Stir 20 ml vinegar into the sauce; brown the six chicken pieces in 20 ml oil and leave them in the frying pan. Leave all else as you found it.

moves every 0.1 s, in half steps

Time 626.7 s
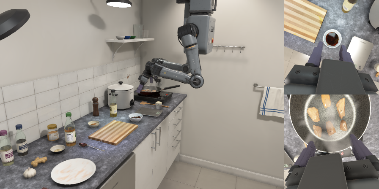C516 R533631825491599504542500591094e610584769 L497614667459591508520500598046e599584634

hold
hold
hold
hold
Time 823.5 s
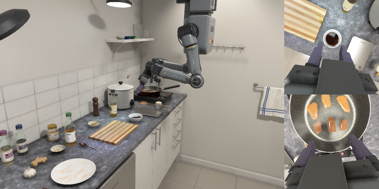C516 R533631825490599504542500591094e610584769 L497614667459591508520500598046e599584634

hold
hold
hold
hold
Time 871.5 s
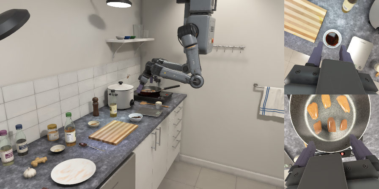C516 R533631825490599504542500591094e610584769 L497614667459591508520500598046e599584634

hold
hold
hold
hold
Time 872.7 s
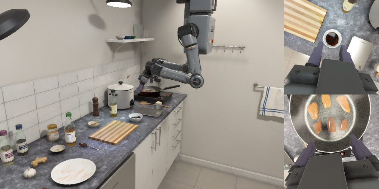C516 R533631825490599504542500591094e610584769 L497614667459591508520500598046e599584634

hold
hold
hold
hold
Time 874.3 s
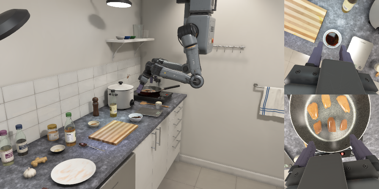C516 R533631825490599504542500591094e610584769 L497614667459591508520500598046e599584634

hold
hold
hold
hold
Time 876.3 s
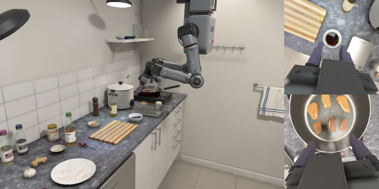C516 R533631825490599504542500591094e610584769 L497614667459591508520500598046e599584634

hold
hold
hold
hold
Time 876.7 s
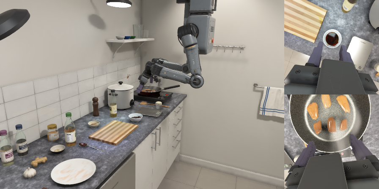C516 R533631825490599504542500591094e610584769 L497614667459591508520500598046e599584634

hold
hold
hold
hold
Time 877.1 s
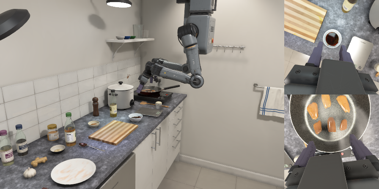C516 R533631825490599504542500591094e610584769 L497614667459591508520500598046e599584634

hold
hold
hold
hold
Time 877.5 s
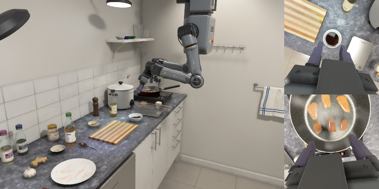C516 R533631825490599504542500591094e610584769 L497614667459591508520500598046e599584634

hold
hold
hold
hold
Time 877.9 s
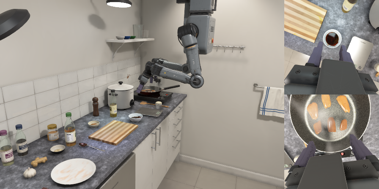C516 R533631825490599504542500591094e610584769 L497614667459591508520500598046e599584634

hold
hold
hold
hold
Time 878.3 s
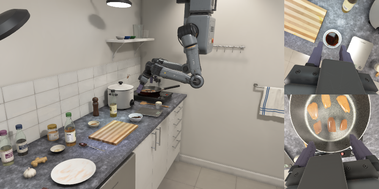C516 R533631825490599504542500591094e610584769 L497614667459591508520500598046e599584634

hold
hold
hold
hold
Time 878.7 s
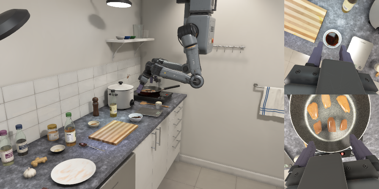C516 R533631825490599504542500591094e610584769 L497614667459591508520500598046e599584634

hold
hold
hold
hold
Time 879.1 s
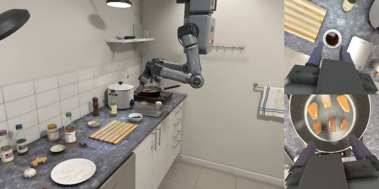C516 R533631825490599504542500591094e610584769 L497614667459591508520500598046e599584634

hold
hold
hold
hold
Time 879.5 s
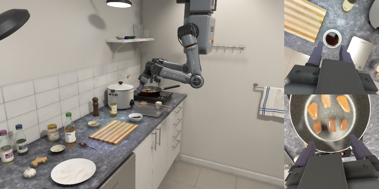C516 R533631825490599504542500591094e610584769 L497614667459591508520500598046e599584634

hold
hold
hold
hold
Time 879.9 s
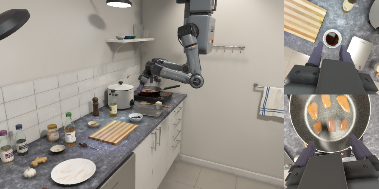C516 R533631825490599504542500591094e610584769 L497614667459591508520500598046e599584634

hold
hold
hold
hold
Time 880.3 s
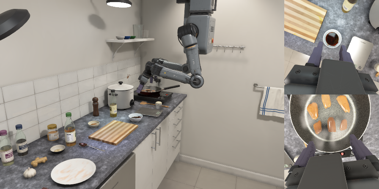C516 R533631825490599504542500591094e610584769 L497614667459591508520500598046e599584634

hold
hold
hold
hold
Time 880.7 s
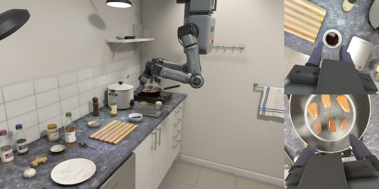C516 R533631825490599504542500591094e610584769 L497614667459591508520500598046e599584634

hold
hold
hold
hold
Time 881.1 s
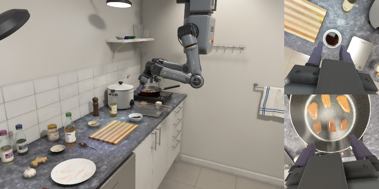C516 R533631825490599504542500591094e610584769 L497614667459591508520500598046e599584634

hold
hold
hold
hold
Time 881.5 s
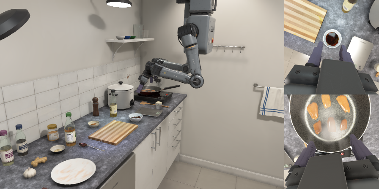C516 R533631825490599504542500591094e610584769 L497614667459591508520500598046e599584634

hold
hold
hold
hold
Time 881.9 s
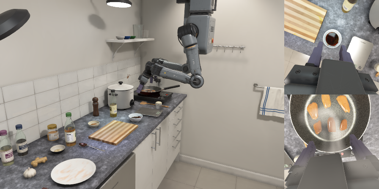C516 R533631825490599504542500591094e610584769 L497614667459591508520500598046e599584634

hold
hold
hold
hold
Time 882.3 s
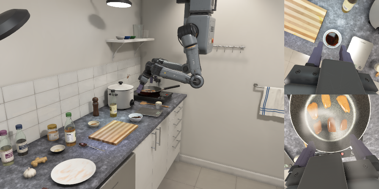C516 R533631825490599504542500591094e610584769 L497614667459591508520500598046e599584634

hold
hold
hold
hold
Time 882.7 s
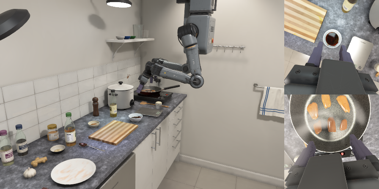C516 R533631825490599504542500591094e610584769 L497614667459591508520500598046e599584634

hold
hold
hold
hold
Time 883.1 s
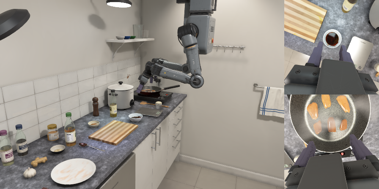C516 R533631825490599504542500591094e610584769 L497614667459591508520500598046e599584634

hold
hold
hold
hold
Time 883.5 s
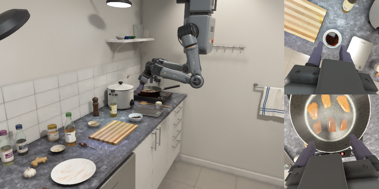C516 R533631825490599504542500591094e610584769 L497614667459591508520500598046e599584634

hold
hold
hold
hold
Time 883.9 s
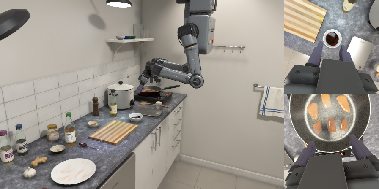C516 R533631825490599504542500591094e610584769 L497614667459591508520500598046e599584634

hold
hold
hold
hold
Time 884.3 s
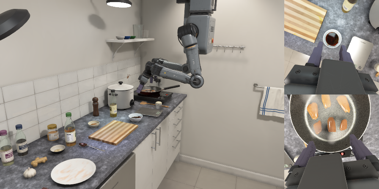C516 R533631825490599504542500591094e610584769 L497614667459591508520500598046e599584634

hold
hold
hold
hold
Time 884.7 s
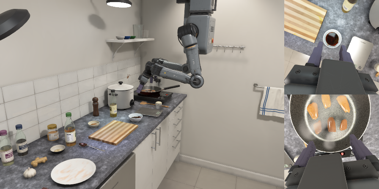C516 R533631825490599504542500591094e610584769 L497614667459591508520500598046e599584634

hold
hold
hold
hold
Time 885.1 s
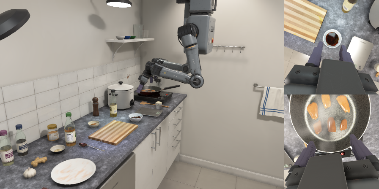C516 R533631825490599504542500591094e610584769 L497614667459591508520500598046e599584634

hold
hold
hold
hold
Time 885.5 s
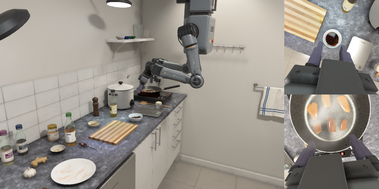C516 R533631825490599504542500591094e610584769 L497614667459591508520500598046e599584634

hold
hold
hold
hold
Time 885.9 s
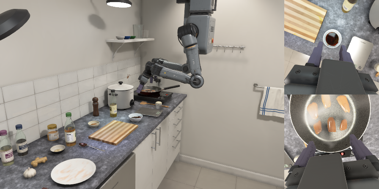C516 R533631825490599504542500591094e610584769 L497614667459591508520500598046e599584634

hold
hold
hold
hold
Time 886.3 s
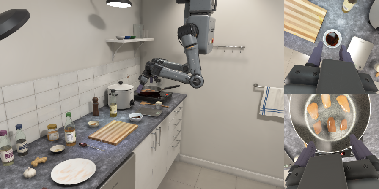C516 R533631825490599504542500591094e610584769 L497614667459591508520500598046e599584634

hold
hold
hold
hold
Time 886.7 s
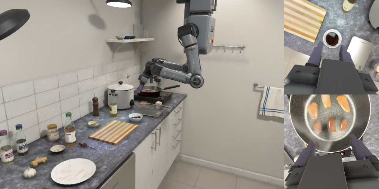C516 R533631825490599504542500591094e610584769 L497614667459591508520500598046e599584634

hold
hold
hold
hold
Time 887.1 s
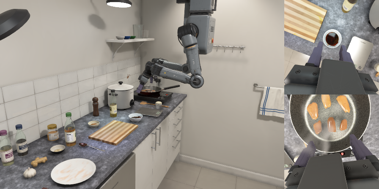C516 R533631825490599504542500591094e610584769 L497614667459591508520500598046e599584634

hold
hold
hold
hold
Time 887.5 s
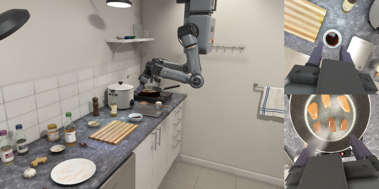C516 R533631825490599504542500591094e610584769 L497614667459591508520500598046e599584634

hold
hold
hold
hold
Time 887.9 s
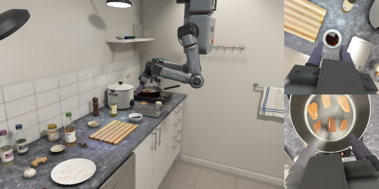C516 R533631825490599504542500591094e610584769 L497614667459591508520500598046e599584634

hold
hold
hold
hold
